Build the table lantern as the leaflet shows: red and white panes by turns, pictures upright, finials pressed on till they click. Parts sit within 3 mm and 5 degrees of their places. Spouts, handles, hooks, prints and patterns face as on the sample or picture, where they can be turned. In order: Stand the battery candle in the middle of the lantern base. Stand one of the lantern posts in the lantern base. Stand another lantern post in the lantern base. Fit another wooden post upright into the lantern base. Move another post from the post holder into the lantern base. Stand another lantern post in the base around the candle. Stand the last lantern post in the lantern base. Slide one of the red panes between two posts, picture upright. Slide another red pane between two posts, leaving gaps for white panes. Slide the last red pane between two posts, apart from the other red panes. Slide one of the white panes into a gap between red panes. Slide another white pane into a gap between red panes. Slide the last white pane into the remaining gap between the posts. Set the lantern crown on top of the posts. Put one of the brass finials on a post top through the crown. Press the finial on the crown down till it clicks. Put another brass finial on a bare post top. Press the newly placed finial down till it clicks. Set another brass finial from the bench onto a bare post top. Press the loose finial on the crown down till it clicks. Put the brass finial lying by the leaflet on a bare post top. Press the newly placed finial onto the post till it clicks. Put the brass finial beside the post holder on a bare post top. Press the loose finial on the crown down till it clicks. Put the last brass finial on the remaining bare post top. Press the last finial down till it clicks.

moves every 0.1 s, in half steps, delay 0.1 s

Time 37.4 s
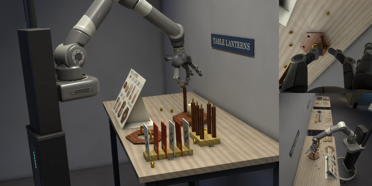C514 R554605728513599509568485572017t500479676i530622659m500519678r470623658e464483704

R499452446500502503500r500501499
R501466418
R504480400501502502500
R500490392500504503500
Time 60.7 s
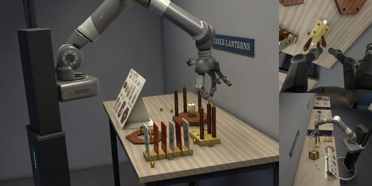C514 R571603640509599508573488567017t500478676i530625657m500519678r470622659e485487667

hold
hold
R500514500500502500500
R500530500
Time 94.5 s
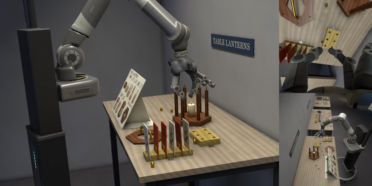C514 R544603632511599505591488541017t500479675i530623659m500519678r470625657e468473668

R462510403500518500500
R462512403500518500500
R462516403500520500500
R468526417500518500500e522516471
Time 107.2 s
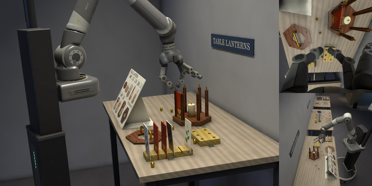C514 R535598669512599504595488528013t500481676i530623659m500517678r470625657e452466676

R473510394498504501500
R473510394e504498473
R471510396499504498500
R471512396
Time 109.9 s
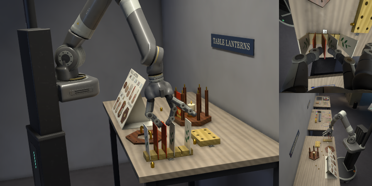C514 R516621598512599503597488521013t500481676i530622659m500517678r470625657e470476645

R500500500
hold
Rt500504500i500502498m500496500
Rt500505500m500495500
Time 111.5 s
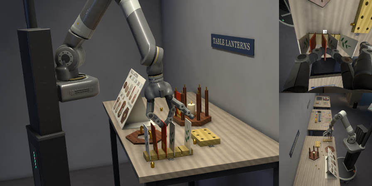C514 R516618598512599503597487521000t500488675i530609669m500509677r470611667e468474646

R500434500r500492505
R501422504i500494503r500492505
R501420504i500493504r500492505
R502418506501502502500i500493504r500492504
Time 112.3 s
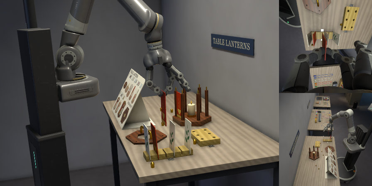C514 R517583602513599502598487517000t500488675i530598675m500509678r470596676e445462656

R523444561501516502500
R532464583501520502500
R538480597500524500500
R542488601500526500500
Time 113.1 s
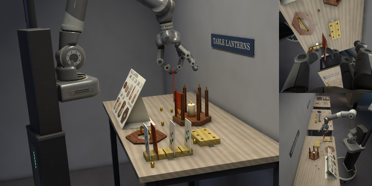C514 R535572641512599498598488482000t500488675i530598675m500509678r470596676e440460665

R558488595500526500500
R561488593500528500500
R562486591502528499500
R564486590502526499500e547528558
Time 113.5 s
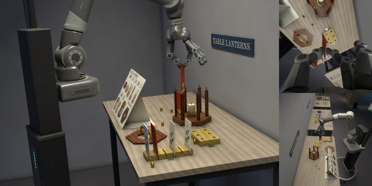C514 R548569662511599495592488462000t500488675i530598675m500509677r470596676e448464675

R567486588502526499500
R571488587502526499500
R574488584502526499500
R573488580502524499500
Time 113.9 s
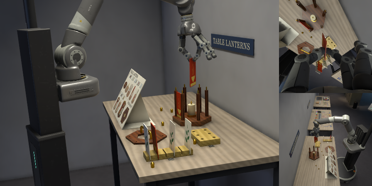C514 R563566681510599493582488444000t500488675i530598675m500509677r470596676e461473688

R568494573502522499500
R551516554502518499500
R534534534502512499500
R517536514
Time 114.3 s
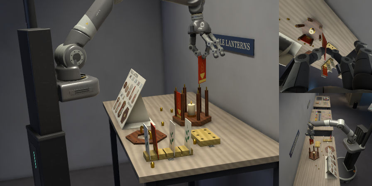C514 R575569694508599492573489433000t500488675i530598675m500509677r470596676e472484695

R505528503
hold
R499502498
hold
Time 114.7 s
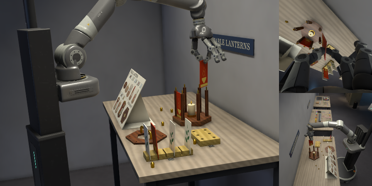C514 R576572694509599493573488433000t500488675i530598675m500509677r470596676e472485696

hold
R500500500
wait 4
R494502508
R489508515
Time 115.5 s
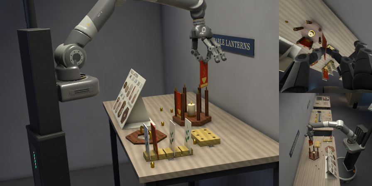C514 R575573695509599493573488433000t500488675i530598675m500509677r470596676e472485696

R490518513
R497526508
R500528503
R498522501
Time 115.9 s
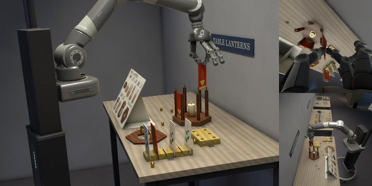C514 R574578697509599493573488433000t500488675i530598675m500509677r470596676e472485698

R498516501
R498512501
R500514500
R500514500
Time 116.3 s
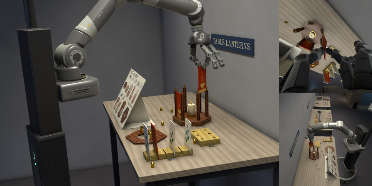C514 R574581697509599493573488433000t500488675i530598675m500509677r470596676e472486698

R500508500
hold
hold
R499510498499500498500
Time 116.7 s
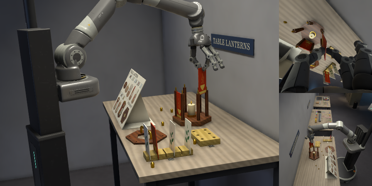C514 R574582697509599493573488433000t500488675i530598675m500509677r470596676e473487698

R498524501
R498544504499500498500
R498558504
R498568501
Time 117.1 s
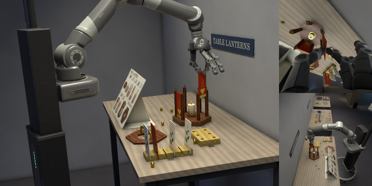C514 R574591698510599492573487433000t500488675i530598675m500509677r470596676e474489700

R500574500499500498500
R499578498
R500576500
R500560500
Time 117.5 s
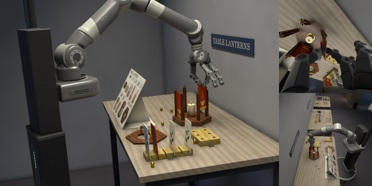C514 R574608698510599491573486433000t500488675i530598675m500509677r470596676e478495703

R499542498
R499526498
R500518500
hold
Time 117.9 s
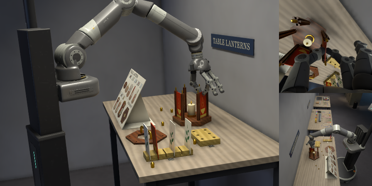C514 R574615698510599491573486433000t500488675i530598675m500509677r470596676e481498704

R500502500
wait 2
Rt500508497i500499500m500488495r500499500
Rt500503499i500499500m500496499
Rt500499500i500501500m500501500r500501500
Rt500498500i500501500m500502500r500501500
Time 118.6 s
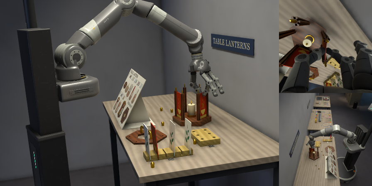C514 R574616698511599491573486433000t500487676i530598675m500510678r470596676e481498704

Rt500497500m500503500
Rt500496500m500504500
Rt500495500i500513492m500505500r500514492
Ri500515491r500517490
Ri500516490m500503500r500516490
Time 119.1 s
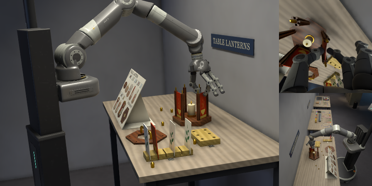C514 R574616698511599491573486433010t500482676i530608670m500515678r470607670e481498704

Ri500514490r500514490
R500498500i500510492r500511492
R500488500i500506494r500509493
R499474498i500504496r500505496
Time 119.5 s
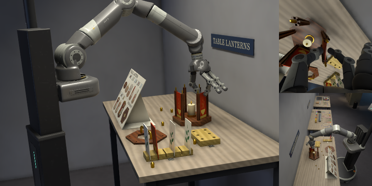C514 R574615698511599491573486433012t500481676i530620661m500517678r470622659e480498703

R499452496i500505496
R497434490500498500500i500505496
R488436471501492502500i500505496r500501499
R477452446500488503500
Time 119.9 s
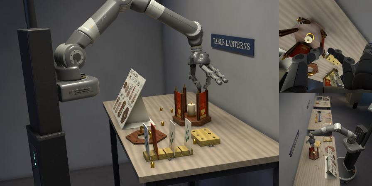C514 R572603695511599492575486435013t500481676i530624658m500517678r470624657e476491700

R468476419498482501500
R462494403500478500500
R457504397500476500500
R454506397498476501500e483466449
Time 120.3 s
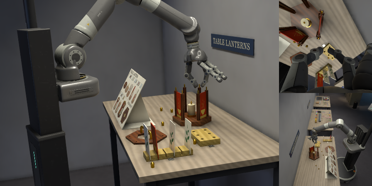C514 R564600675512599493584486448013t500481676i530625657m500517678r470625657e472481689

R453506401500476503500e483470449
R449506404501476502500
R447506404500474500500
R443504402498474501500
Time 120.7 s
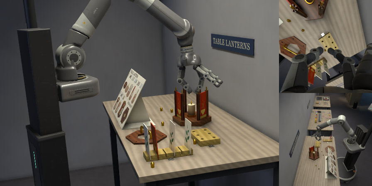C514 R553601653513599496593487465013t500481676i530625657m500517678r470625657e467474676

R441504406498476501500
R441506409498476501500
R438506409501476502500
R436506410501476502500
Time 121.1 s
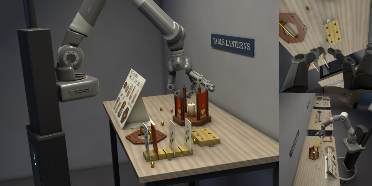C514 R540603633513599498598487484013t500481676i530625657m500517678r470625657e462469663

R433506412498476501500
R432506414498476501500
R429506416498476501500
R429506416500476500500
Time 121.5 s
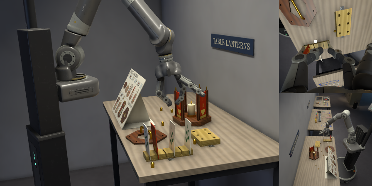C514 R525604614513599500599487502013t500481676i530625657m500517678r470625657e456467653

R427508420500476500500
R429514426498478501500
R445528445498482501500
R465542465500488503500
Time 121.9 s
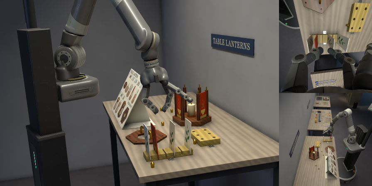C514 R510608598513599502597487519013t500481676i530625657m500517678r470625657e453466643

R484542482
R495530494
R498514501
hold
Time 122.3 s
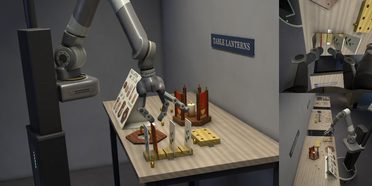C514 R508614596512599503597488521013t500481676i530625657m500517678r470625657e457469640

hold
hold
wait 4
R493502498
R486508496
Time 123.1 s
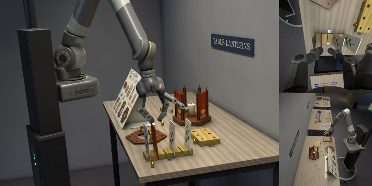C514 R507614596512599503597488521013t500481676i530625657m500517678r470625657e457469640

R486520496
R490530498
R496530498
R497522500
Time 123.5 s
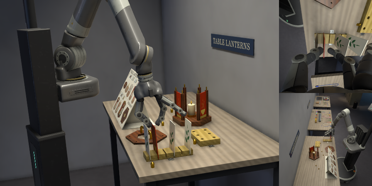C514 R505620595512599503597488521013t500481676i530625657m500517678r470625657e459471637

R500510500
R498504501
Rt500498501
hold
Rt500502501m500496500
Rt500503501m500495500
